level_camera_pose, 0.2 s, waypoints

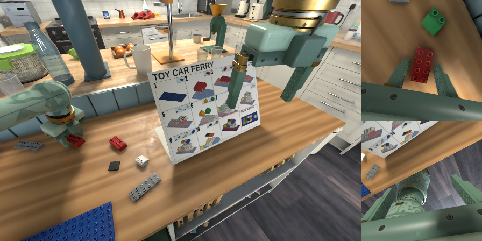R 157 156 236, 0 100 0, 98 0 18, 110. L -403 412 350, -27 96 9, 35 1 94, 49. Base. Head -11 42. Camera 437, 0 67 74, 100 0 0
R539539309500600500598500518110 L399603337473596509535501594049 B500500500 E500500

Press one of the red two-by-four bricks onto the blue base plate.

L399604337
